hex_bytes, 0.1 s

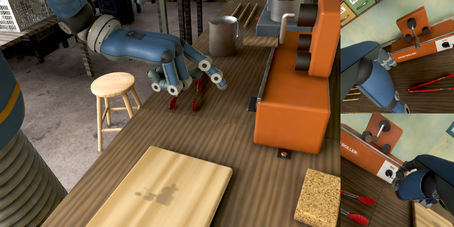R -5 375 604, 36 92 -14, 86 -38 -35, 0, tips 56 124 151, 50 175 194, 9 64 103, -18 60 95. L -10 194 875, 0 100 0, -100 0 2, 154, tips 26 17 196, 37 -167 198, 7 -168 200, -22 -169 194. Camera 461, -5 57 82, 100 9 0

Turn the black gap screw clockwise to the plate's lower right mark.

8007EA7E6800800800FFF8008008008008008008008008008008008007FF800800800800800000800800800800800800800800800800800800
